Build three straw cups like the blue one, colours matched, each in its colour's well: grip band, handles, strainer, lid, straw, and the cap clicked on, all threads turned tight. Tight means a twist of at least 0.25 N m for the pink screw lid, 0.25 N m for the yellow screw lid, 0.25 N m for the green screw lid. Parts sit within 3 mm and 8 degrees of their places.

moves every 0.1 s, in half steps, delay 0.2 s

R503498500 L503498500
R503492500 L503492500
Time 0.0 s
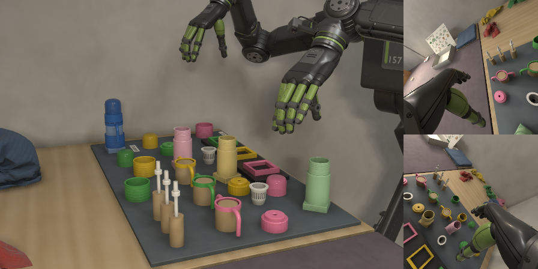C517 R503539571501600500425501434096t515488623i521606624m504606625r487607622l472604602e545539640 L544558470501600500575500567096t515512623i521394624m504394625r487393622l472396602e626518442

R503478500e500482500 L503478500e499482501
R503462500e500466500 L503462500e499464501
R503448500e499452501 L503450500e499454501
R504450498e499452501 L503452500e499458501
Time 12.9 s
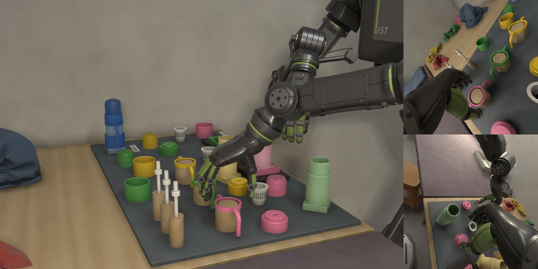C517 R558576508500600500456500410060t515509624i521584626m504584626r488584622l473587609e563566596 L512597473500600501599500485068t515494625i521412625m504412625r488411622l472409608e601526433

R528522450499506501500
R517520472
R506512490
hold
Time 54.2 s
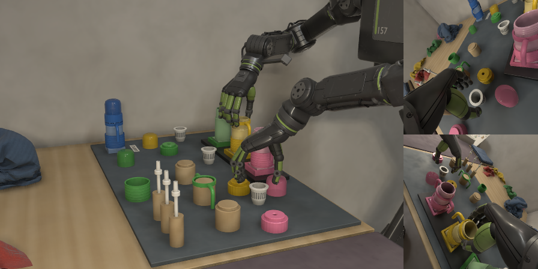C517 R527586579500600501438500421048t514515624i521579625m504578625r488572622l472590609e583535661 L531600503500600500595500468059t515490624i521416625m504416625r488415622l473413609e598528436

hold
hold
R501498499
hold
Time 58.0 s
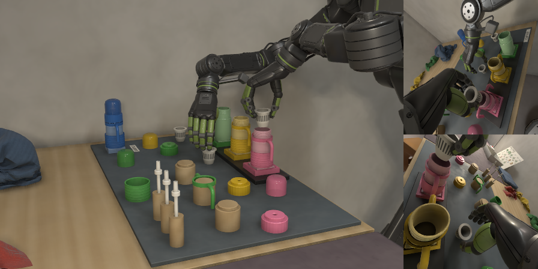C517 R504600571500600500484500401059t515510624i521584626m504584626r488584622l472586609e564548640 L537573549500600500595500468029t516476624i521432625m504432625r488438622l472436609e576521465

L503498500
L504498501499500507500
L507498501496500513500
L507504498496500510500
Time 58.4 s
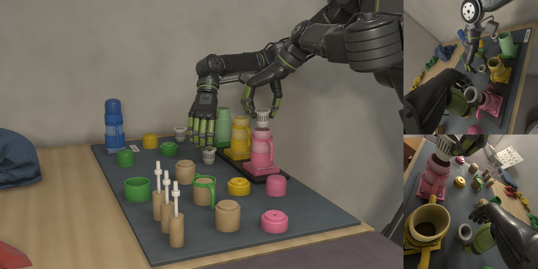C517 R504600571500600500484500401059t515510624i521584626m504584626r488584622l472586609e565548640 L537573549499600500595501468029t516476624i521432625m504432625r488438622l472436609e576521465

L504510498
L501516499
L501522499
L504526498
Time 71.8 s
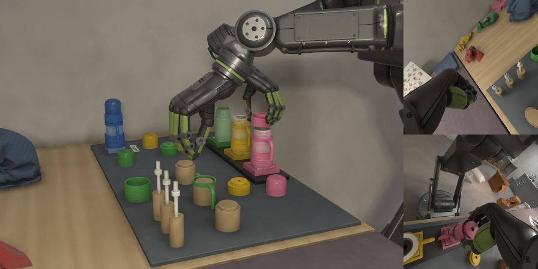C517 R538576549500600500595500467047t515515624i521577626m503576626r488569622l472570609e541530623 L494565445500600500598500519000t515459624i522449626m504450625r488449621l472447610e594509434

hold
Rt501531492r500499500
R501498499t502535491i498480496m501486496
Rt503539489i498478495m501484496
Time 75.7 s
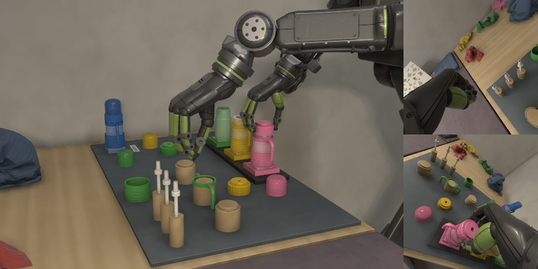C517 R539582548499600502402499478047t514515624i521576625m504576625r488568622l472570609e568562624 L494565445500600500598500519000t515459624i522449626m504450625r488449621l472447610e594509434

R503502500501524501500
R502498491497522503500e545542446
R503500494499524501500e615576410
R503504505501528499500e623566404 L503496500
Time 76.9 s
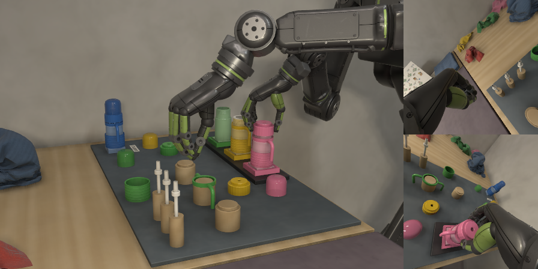C517 R539582548499600503401498516047t516514624i521576625m504576625r488567621l472570609e589578600 L494564445500600500598500519000t515459624i522449626m504450625r488449621l472447610e594509434

R503508503499492499500t500495500i500503500m500504500r500504500l500505500
R503502503500478500500t500489499i500510500m501511499r500518500l500517500
R503498503501460499500t500492500i500511500m501511499l500516500
R503498503500432497500t499497500i500506500m500505500r500513500
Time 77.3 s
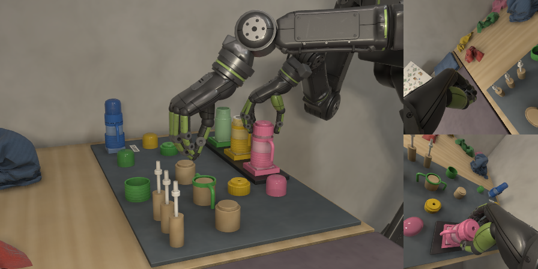C517 R539583548499600503400499510053t516512624i521579625m503579626r487569621l472573610e590578602 L494565444500600500598500519000t515459624i522449626m504450625r488449621l472447610e594509434

R503498503500406497500t499502500i500499500m500499500l501503499
R502498504499394499500t500503500e460450614
R502496504497392497500t500502500l500502499
R502496504498392496500
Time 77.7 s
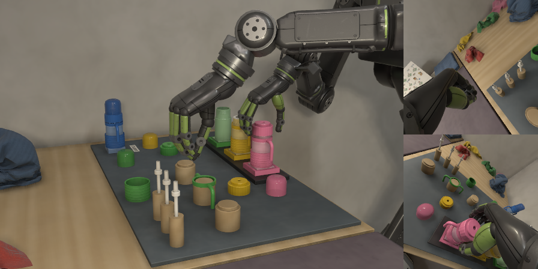C517 R539583548499600503408501461068t515505624i521588625m504587625r487586622l472588610e587574617 L494564444500600500598500519000t515459624i522449626m504450625r488449621l472447610e594509434

R502496504498392496500l499504499
R500496503498392496500l499504499e441446525
R500496500498392496500
R500496500498392496500l500501500
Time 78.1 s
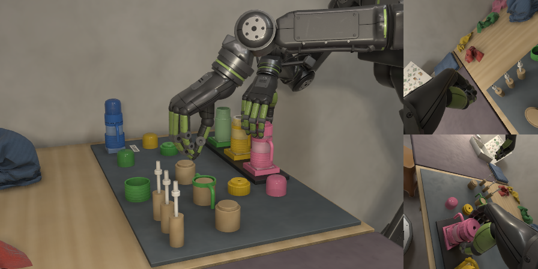C517 R539583549500600502476502403065t515507624i521586626m504586625r487587622l473588610e572557636 L494564445500600500598500519000t515459624i522449626m504450625r488449621l472447610e594509434

R500498503500392497500e435482450
R501498501500392497500l500499500
R500496500500400497500
R500496500499438499500
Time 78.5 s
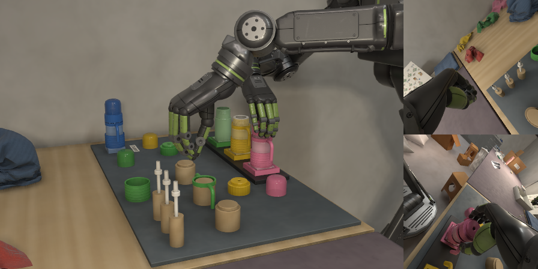C517 R539584549500600502545501411065t515507624i521586626m504586625r487587622l472590609e561553631 L494565445500600500598500519000t515459624i522449626m504450625r488449621l472447610e594509434

R501498501500478500500
R503498503
hold
Rt500506500i500495500m500495500r500495500l500494500
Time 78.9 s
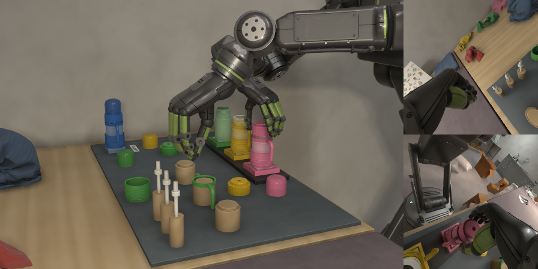C517 R539583549501600501582500443065t515507624i521586626m504586625r487587622l472589609e553551621 L494565444500600500598500519000t515459624i522449626m504450625r488449621l472447610e594509434

R500498497500504500500
R501498496500508500500t500506500i500495500m500495500r500495500l500495500
R503498497500508500500t500505500i500495500m500495500r500495500l500495500
R503498500500506500500t500499500i500495500m500495500r500495500l500495500
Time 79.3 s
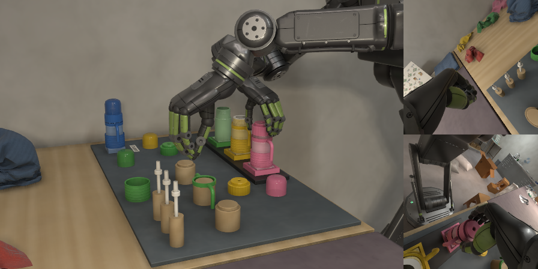C517 R539583549501600501581500442057t515511624i521582626m504582625r487583622l472584609e553551621 L494564445500600500598500519000t515459624i522449626m504450625r488449621l472447610e594509434

R503500500500506500500t500499500i500495500m500495500r500495500l500495500
R503500500499506501500t500507500i500497500m500499500r500495500l500496500
R501498501499504501500t502525496i499491498m500497499
R501498501500504500500t503539491i499484497m500493498
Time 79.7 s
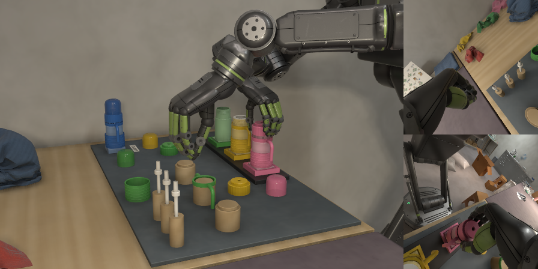C517 R539583548501600501578500438052t515511624i521577626m504577625r487577622l472578609e554551622 L494564445500600500598500519000t515459624i522449626m504450625r488449621l472447610e594509434

R503498500500504500500t504540488i499480495m500490497
R503498500500508500500t504539488i499476495m500486497r500497500l500498500
R504500498500522500500m500485496
R504500498501538501500l500498500
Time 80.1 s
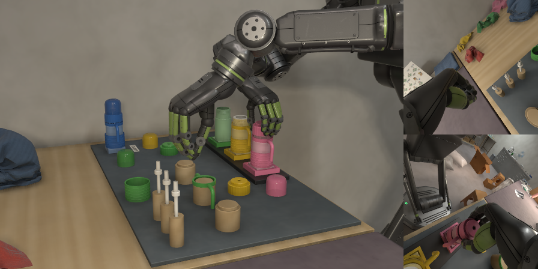C517 R539583549501600501576500435047t515517624i521578625m504579625r487574622l472575609e555551623 L494565445500600500598500519000t515459624i522449626m504450625r488449621l472447610e594509434

R503502500501568501500i499476494m501485496
R503504500499594501500e555516552
R503504500499604501500
R503504497500606503500e561524533
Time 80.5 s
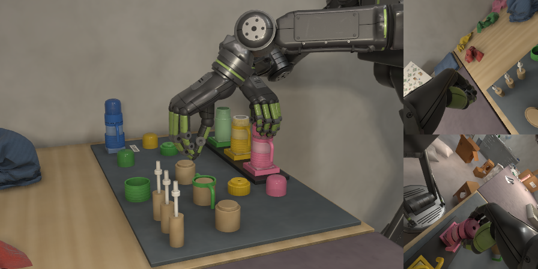C517 R539583548501600502552502415047t515517624i521578626m503579625r487571622l472573609e559552629 L494564445500600500598500519000t515459624i522449626m504450625r488449621l472447610e594509434

R501504496500608503500
R501504496499606501500e559548485
R500504497500608503500
R501504499501608501500
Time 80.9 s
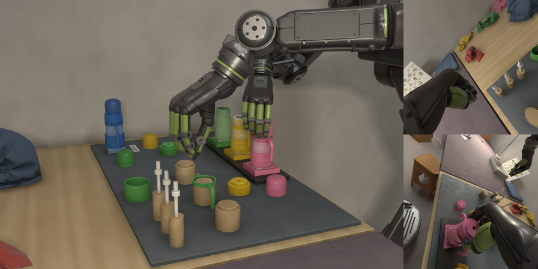C517 R539583548501600502467502406047t515516624i521578625m504578625r487571622l472573609e575560635 L494564445500600500598500519000t515459624i522449626m504450625r488449621l472447610e594509434

R500504497500608503500
R500504497500608503500
R501504499501606501500
R501504499501600501500
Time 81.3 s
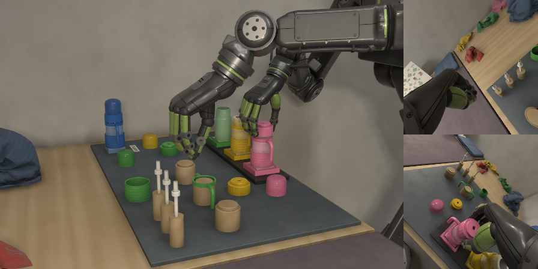C517 R539584548501600501413501450047t514516624i521577625m504578625r487571622l472573609e583570623 L494564445500600500598500519000t515459624i522449626m504450625r488449621l472447610e593509434

R503504500501564501500
hold
hold
R501504501501500499500
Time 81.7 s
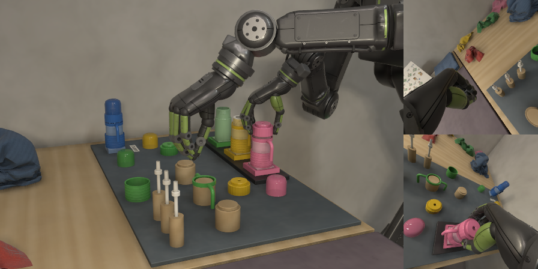C517 R539584547500600500401500514047t514516624i521578625m504578625r487571622l472573609e589577603 L494565444500600500598500519000t515459624i522449626m504450625r488449621l472447610e593509434

R501498501500500500500
hold
Rt506539487
hold
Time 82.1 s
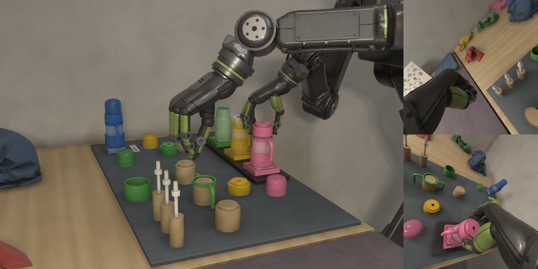C517 R539584548500600501401500516047t514516624i521578625m504578625r487571622l472573609e589577602 L494564445500600500598500519000t515459624i522449626m504450625r488449621l472447610e593509434

Rt505535490i499479496m500487497
R501500501500496500500t502517497i500490499m500494499
R503504500501494499500t499499500i500501500m500501500
R503504500501492499500t499497500i500502500m500502500r500503500l500503500
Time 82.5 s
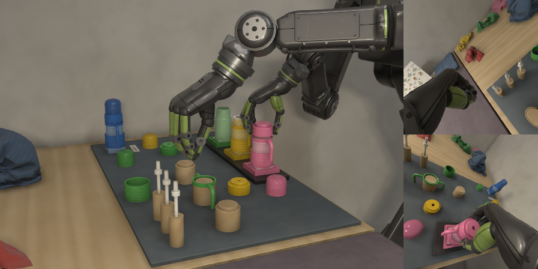C517 R539584548500600501401500516047t515517624i521578625m504578625r487571622l472573609e589577602 L494564444500600500598500519000t515459624i522449626m504450625r488449621l472447610e594509434

R503504500501492499500t499496500i500504500m500504500r500505500l500505500
R501502501501484499500t500489500i500510500m501510500r500513500l500515500
R503498503500468500500t500491500m501510500r500513500
R503494503499440499500t501496500i500503500m500505500
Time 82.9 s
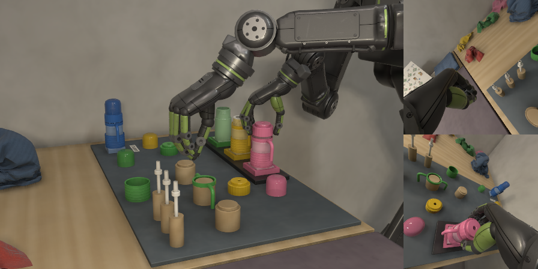C517 R539584547501600501401500511053t514513624i521581626m503581625r487574622l472576609e588577603 L494565444500600500598500519000t515459624i522449626m504450625r488449621l472447610e594509434

R503494503499410499500i500498500m500498500
R503496503499396499500t500502500
R503496503500392497500
R502496504500390497500t500501500
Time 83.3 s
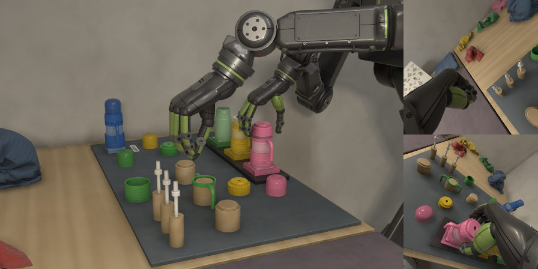C517 R539584547501600502406501467068t515506624i521588626m504589625r487586622l472589609e586574616 L494564444500600500598500519000t515459624i522449626m504450625r488449621l472447610e594509434

R500496503497392497500
R500496503497392497500
R501496501497392497500
R501496501498392496500e439470475
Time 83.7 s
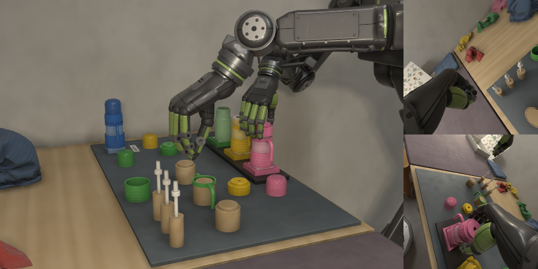C517 R539584548501600502469502405065t515507624i521587626m504587625r487586622l472589609e571557636 L494564445500600500598500519000t515459624i522449626m504450625r488449621l472447610e594509434

R500496503500392497500
R500496500499392499500
R500498500499392499500
R501496501499424499500
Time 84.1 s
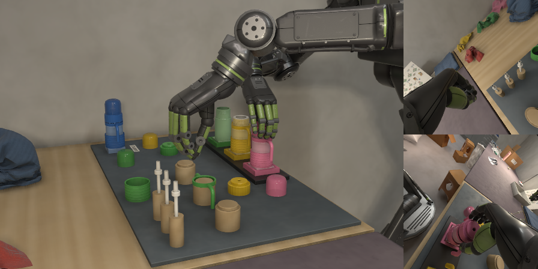C517 R539584548501600502540502408065t515507624i521587626m504587625r487586622l472589609e562552631 L494564445500600500598500519000t515459624i522449626m504450625r488449621l472447610e594509434

R501496501499468499500
hold
hold
hold
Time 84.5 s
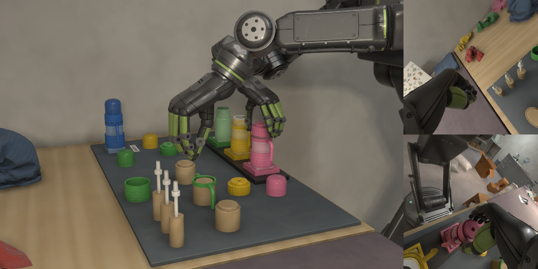C517 R539584548501600501582500443065t515507624i521587626m504587625r487586622l472589609e553550622 L494565444500600500598500519000t515459624i522449626m504450625r488449621l472447610e594509434

hold
hold
R501500499
hold
hold
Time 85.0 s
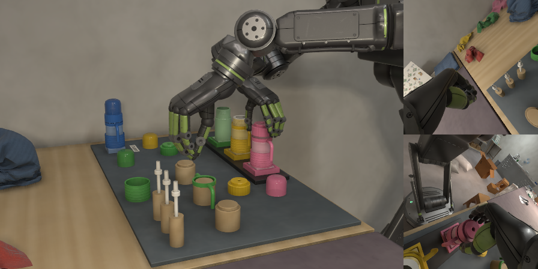C517 R539584548501600501582500443065t515507624i521587626m504587625r487586622l472589609e553550622 L494564445500600500598500519000t515459624i522449626m504450625r488449621l472447610e594509434

R501498501501504501500t500502500i500499500m500498500r500498500l501498500
R501498501501508501500t500505500i500496500m500495500r500495500l501495500
R503498500500508500500m500495500l500495500
R503498500500506500500t500504500i500496500m500495500r500495500l500496500
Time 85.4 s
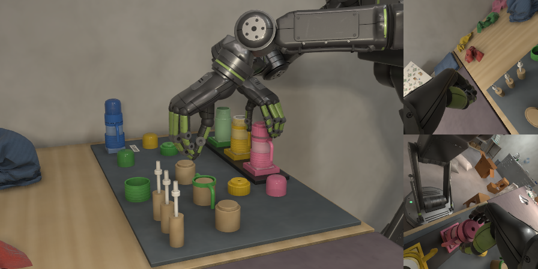C517 R539584548501600501581500442064t515507624i521586626m504586626r487586622l472588609e553550622 L494564445500600500598500519000t515459624i522449626m504450625r488449621l472447610e594509434

R503498500500504500500t500499500i500495500m500495500r500495500l500496500
R503498500500504500500t500499500m500495500r500495500l500496500
R501498501500506500500i500495500m500495500r500495500l500496500
R501498501i500495500m500495500r500495500l500496500
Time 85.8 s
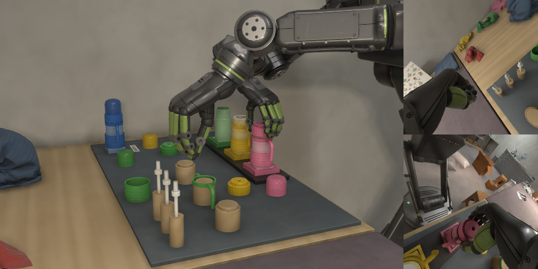C517 R539584548501600502578500438055t515511624i521581626m504580626r487579622l473582609e554550622 L494564445500600500598500519000t515459624i522449626m504450625r488449621l472447610e594509434

R503498500500504500500i500494500m500499500r500495500l500496500
R503498500500508500500i500497500r500494500l500496500
R501500501499522501500t501516499i500494499m500496499r500497500l500496500
R500500500499538501500t503532494i499486496m500491497
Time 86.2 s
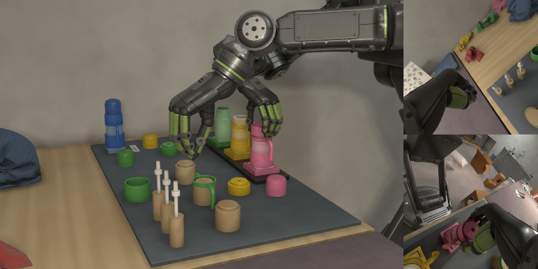C517 R539584548501600502576500435052t515509624i521575626m504575626r487573622l473576609e554550623 L494564445500600500598500519000t515459624i522449626m504450625r488449621l472447610e594509434

R501500499500568503500t504542489i499479495m500488497
R503502500501594501500t504539489i499478494m500488496e551516551
R503502500499604501500t504540489i499475494m501485496r500497500l500497500
R504502498500606503500
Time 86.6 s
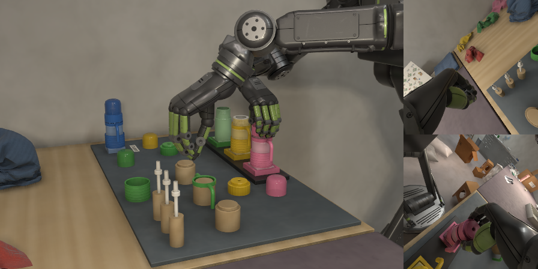C517 R539584548500600502552501415047t515514624i521576625m504575625r487570622l473572609e559551629 L494565445500600500598500519000t515459624i522449626m504450625r488449621l472447610e594509434

R504504498501606501500e557534511
R503504497500606503500
R503504497500606503500
R503504497501606501500e554568430
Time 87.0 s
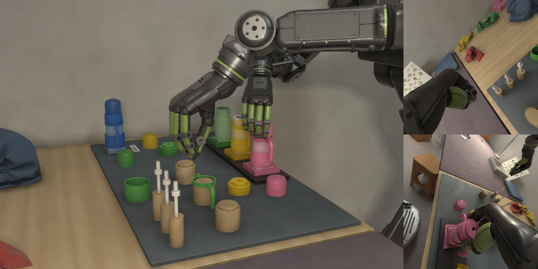C517 R539584548501600501476502403047t514514624i521575626m504575625r487567622l473570609e571556637 L494564445500600500598500519000t515459624i522449626m504450625r488449621l472447610e594509434

R504504498501608501500
R504504498501608501500
R504504498501606501500
R504504498501598501500
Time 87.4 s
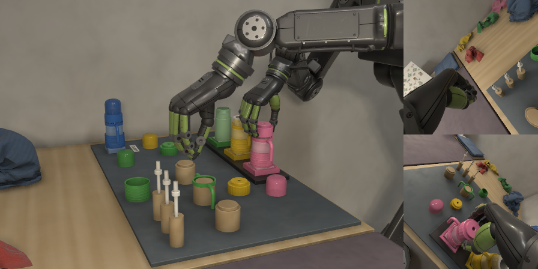C517 R538584548500600501409501459047t513514624i522575626m504575626r487567622l472570609e585573618 L494564445500600500598500519000t515459624i522449626m504450625r488449621l472447610e593509434

R504504498503562500500
hold
R506504500t507540488
R506504500501500499500
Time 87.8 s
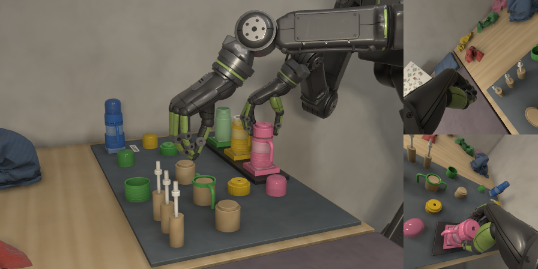C517 R538584547500600500401500514047t513514624i522575626m504575626r487567622l473570609e588577603 L494565444500600500598500519000t515459624i522449626m504450625r488449621l472447610e593509434

hold
R501498501500500500500
hold
hold
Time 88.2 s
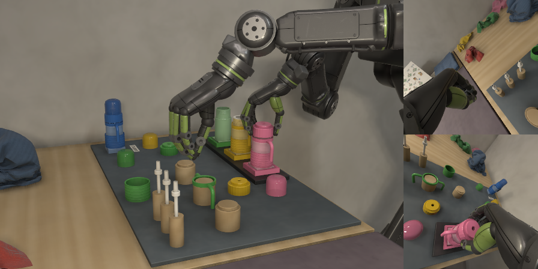C517 R538584548500600501401500517047t515514624i522576626m504575626r487567622l473570609e588577602 L494564445500600500598500519000t515459624i522449626m504450625r488449621l472447610e594509434

hold
R504502498501494499500t503534491i499478494m501487496
R504504498501490499500t501515498i499491499m500494499
R506504500501492499500t500499500i500501500m500501500r500501500l500501500
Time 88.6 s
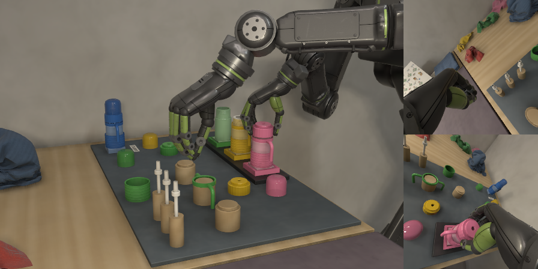C517 R538584547500600501401500515047t517514624i522576626m504575626r487567622l473570609e588577603 L494564445500600500598500519000t515459624i522449626m504450625r488449621l472447610e594509434

R504504501500492497500t499497500i500503500m500503500r500503500l500503500
R504504501500478497500t499496500i500504500m500505500r500505500l500505500
R504500501501458499500t499490499i500511499m500511499r500518500l500518500
R503496503501430499500t499494499i500509499m501511499
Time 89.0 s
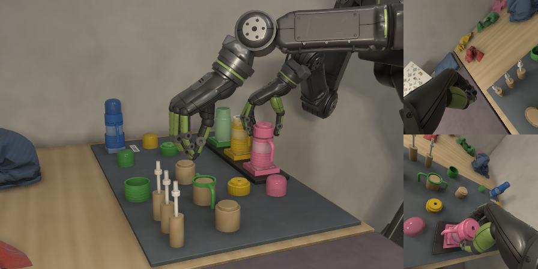C517 R539585547501600501400501508052t516512625i522579626m503578626r487569622l472571609e588577604 L494565444500600500598500519000t515459624i522449626m504450625r488449621l472447610e594509434

R502496504499406499500t499498500i500504500m501505500e468462602
R502496504497394497500
R503496503498392496500t500502500m500498500
R501496501499390499500r500501500
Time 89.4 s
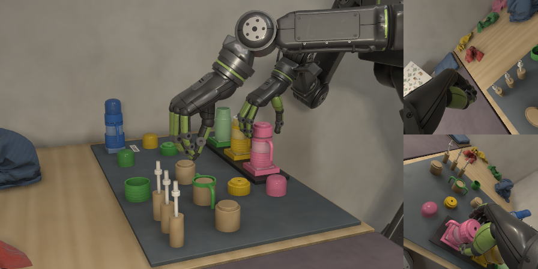C517 R539585547501600502412502452068t515505624i521587625m504588625r487586622l472589609e585572619 L494565444500600500598500519000t515459624i522449626m504450625r488449621l472447610e594509434

R501496501499390499500t500501500
R500496503497392497500e442446523
R500496503498392496500
R500496503500392497500
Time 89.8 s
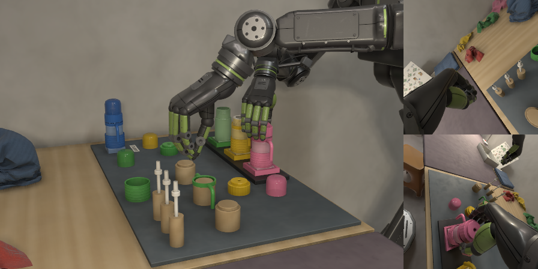C517 R539585548500600503476503403065t515507624i521587626m504587625r487587622l472589609e573558636 L494564445500600500598500519000t515459624i522449626m504450625r488449621l472447610e594509434

R500496503499392499500
R501496501497392497500
R501496501500398497500
R501496499501436499500
